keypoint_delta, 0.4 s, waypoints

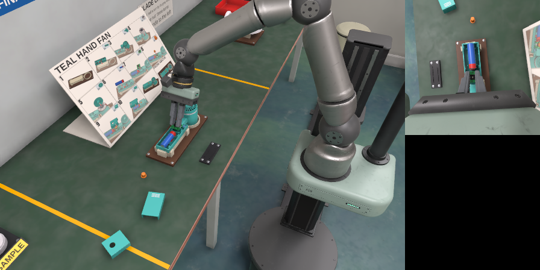R -84 697 791, -17 92 -36, -90 1 44, 11. Base. Camera 775, 0 69 72, 100 0 0

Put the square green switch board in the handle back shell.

R500505500495500501503500497 B500500500
